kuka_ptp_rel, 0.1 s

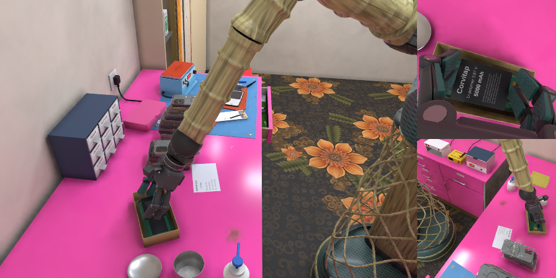R joints 115 7 -14 91 -39 9 -132, 875 -453 76, 49 -16 -85, -30 -95 1, 85. Torso joints 713. Camera 1152 179 795, -50 -64 -59, -79 61 1

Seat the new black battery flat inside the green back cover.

PTP_REL {A1 -0.95, A2 -0.48, A3 -0.34, A4 -0.29, A5 0.39, A6 0.67, A7 0.29}
GRIP(79.5)
